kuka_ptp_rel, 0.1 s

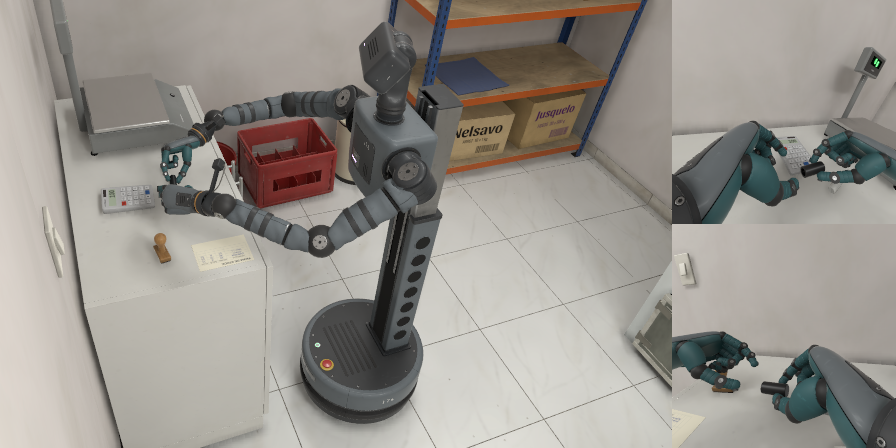R joints 37 58 -35 84 104 -28 3, 578 -239 923, 31 68 -66, 93 -10 34, 5, tips 15 33 124, 16 61 125, 6 45 62, -10 42 56, -22 42 50. L joints 56 2 -48 61 63 -33 35, 591 -164 938, -2 -83 -55, -97 16 -21, 22, tips 15 -21 124, 15 -72 125, 6 -43 75, -10 -40 67, -21 -39 60. Torso joints 675. Camera 770 1170 2011, -34 -67 -66, -92 38 9

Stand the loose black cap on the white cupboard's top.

R: PTP_REL {A1 0.30, A2 0.01, A3 -0.36, A4 0.03, A5 -0.42, A6 0.05, A7 1.10}
R: GRIP(0.0)
L: GRIP(22.0)
